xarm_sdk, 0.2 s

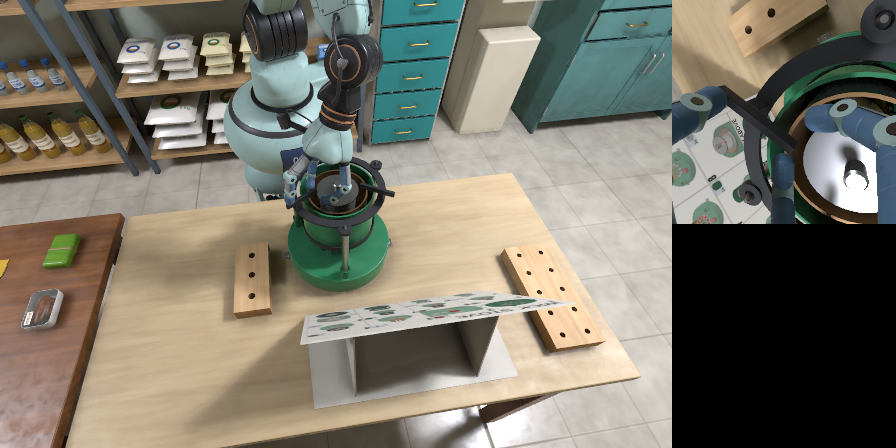R 356 -112 259, 5 -39 -92, -12 91 -39, 54, tips 0 -53 146, 23 12 142, -23 12 142. Base. Camera 778 -304 766, -52 30 -80, 51 86 -1
arm.set_servo_cartesian([356.3, -112.1, 259.3, -157.1, 0.1, -172.4])
arm.set_gripper_position(324)
arm.move_thumb(0.0, -52.8, 146.2)
arm.move_index(23.1, 11.8, 141.8)
arm.move_middle(-23.4, 12.3, 141.6)
base.move(0.0, 0.0, 0.0)

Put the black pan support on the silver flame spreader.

arm.set_servo_cartesian([356.2, -112.2, 259.0, -157.2, 0.1, -172.4])
arm.set_gripper_position(325)
arm.move_thumb(0.0, -52.2, 146.1)
arm.move_index(23.3, 11.5, 140.8)
arm.move_middle(-23.8, 12.0, 141.0)
